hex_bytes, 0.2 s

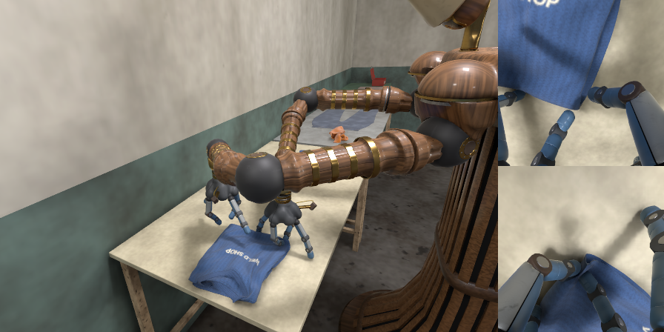R 88 672 845, -1 100 0, -66 0 -76, 1, tips 0 -13 176, 116 0 177, 1 8 172, -116 0 177. L -129 607 923, 0 100 0, -79 0 -61, 35, tips 0 27 179, 146 0 157, 0 -28 179, -144 0 159. Base. Camera 1492, -2 39 92, 100 6 0

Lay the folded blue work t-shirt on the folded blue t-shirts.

800800800800800800FFF8008008008008008008008008008008008007DB7828387F87F8758D14800800800800800800800800800800800800800800800
